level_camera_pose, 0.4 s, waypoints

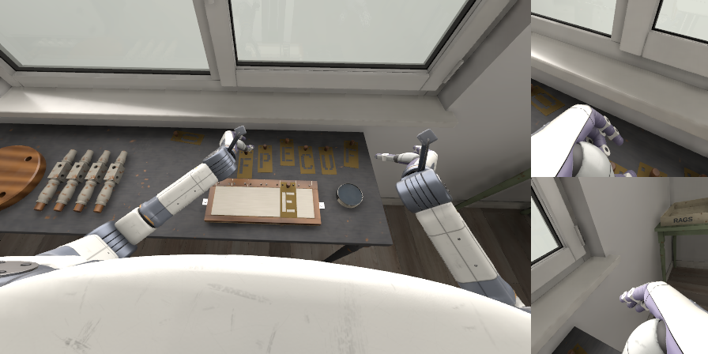R 381 482 356, -15 64 75, 98 0 19, 96, tips 15 -12 123, 21 106 124, 4 106 125, -13 107 122, -28 104 102. L -68 592 485, 57 68 45, 62 0 -78, 21, tips 15 -21 124, 15 -73 126, 6 -43 74, -10 -40 66, -22 -39 59. Base. Head 4 60. Camera 1439, 0 87 50, 100 0 0
R595620339485564575598500519096t500500500i500500500m500500500r500500500l500500500 L483648371557568545562500422021t500500500i500500500m500500500r500500500l500500500 B500500500 E500500

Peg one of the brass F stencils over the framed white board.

R595621339 L479657374557568546563500422021r500500499
